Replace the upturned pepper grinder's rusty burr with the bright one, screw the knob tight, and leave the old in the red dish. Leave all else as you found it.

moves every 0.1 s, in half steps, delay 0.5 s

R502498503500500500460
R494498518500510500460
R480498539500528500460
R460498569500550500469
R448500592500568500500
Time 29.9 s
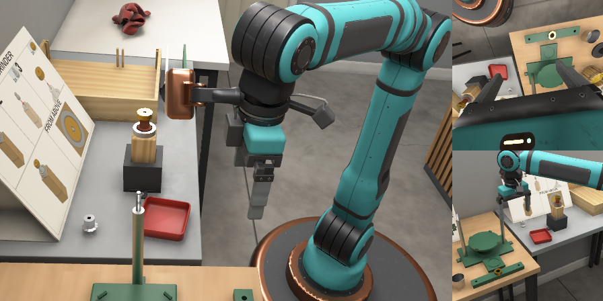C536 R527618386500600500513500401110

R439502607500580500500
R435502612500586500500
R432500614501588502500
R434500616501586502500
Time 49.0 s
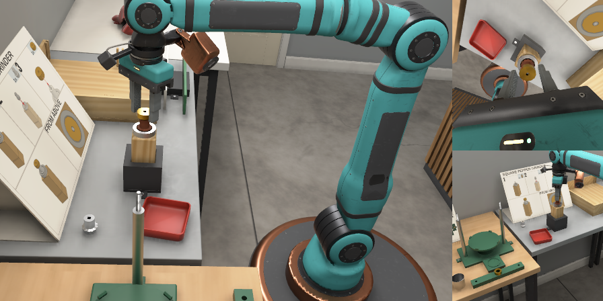C536 R479639465500600500423500564043

R500496500500500500460
R500496500500500500490
R500496500500482500490
R503498500500448500490
R503498500500410500500
R503498500500384500500
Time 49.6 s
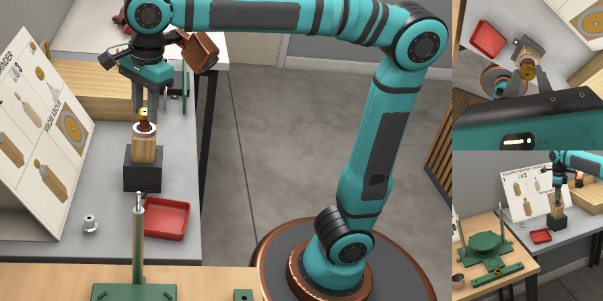C536 R479639465500600500423500564031

R503498500500372500500
R503498500500368500500
R503498500500366500500
R503498500500366500500
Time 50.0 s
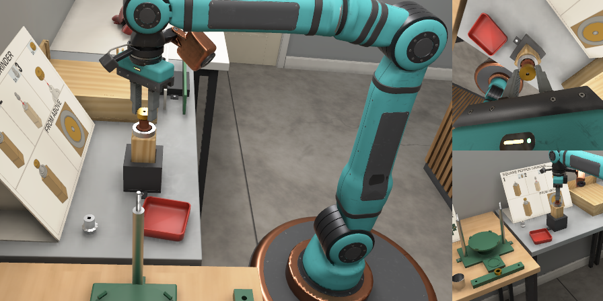C536 R479639465500600500409500541031

R503498500500364500500
R503498500500366500500
R503498500498366501500
R503498500498366501500
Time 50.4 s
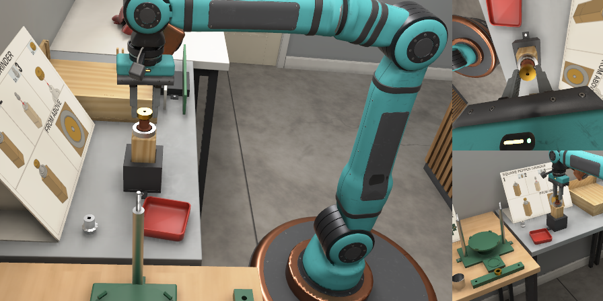C536 R479639465500600500404500473031

R503498500498366501500
R503498500500364500500
R503498500500366500500
R503498500498366501500
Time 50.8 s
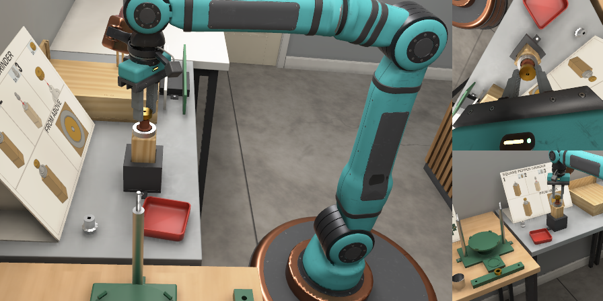C536 R479639465500600500456500410031

R501498502498366501500
R501498502500366500500
R500498500500366500500
R502498499500366500500
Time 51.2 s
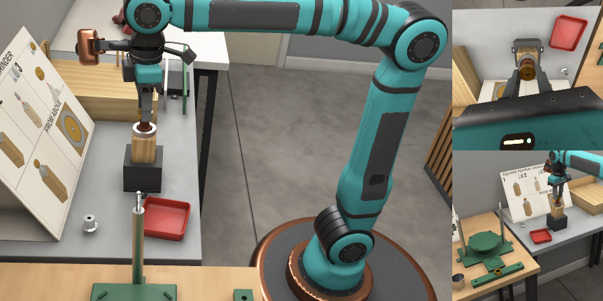C536 R479639465500600500537500407031

R503498500498364501500
R503498500500364500500
R501498502500366500500
R500498500500366500500
